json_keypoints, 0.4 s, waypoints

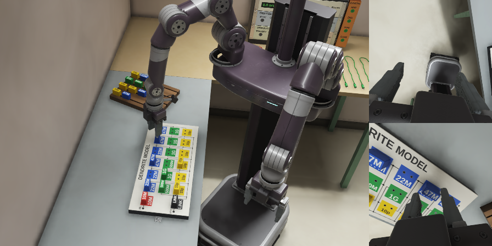R 315 -339 91, 0 1 -100, -24 -97 -1, 38. L 502 242 251, 0 0 -100, 0 -100 0, 94. Base. Camera 1270 464 1270, -61 -42 -67, -60 80 4
{"right": {"points": [314.4, -339.8, 210.9, 321.5, -310.6, 91.2, 307.6, -366.7, 90.6]}, "left": {"points": [502.8, 241.6, 371.0, 502.5, 184.6, 251.1, 502.5, 298.6, 251.0]}, "base": [0.0, 0.0, 0.000]}

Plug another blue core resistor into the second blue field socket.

{"right": {"points": [235.1, -437.2, 210.1, 253.3, -414.7, 90.1, 215.7, -458.6, 90.1]}, "left": {"points": [503.0, 241.6, 370.9, 502.6, 184.5, 251.0, 502.6, 298.5, 250.9]}}
